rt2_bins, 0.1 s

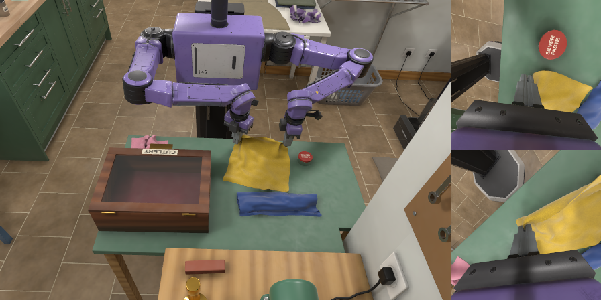R 346 81 70, -3 0 -100, 49 87 -2, 2. L 351 276 68, -6 0 -100, 100 1 -6, 2. Base. Camera 1200 9 931, -68 2 -73, -1 100 4

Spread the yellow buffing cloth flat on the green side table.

0 135 127 132 128 130 129 244 136 128 131 128 132 128 245 128 128 128
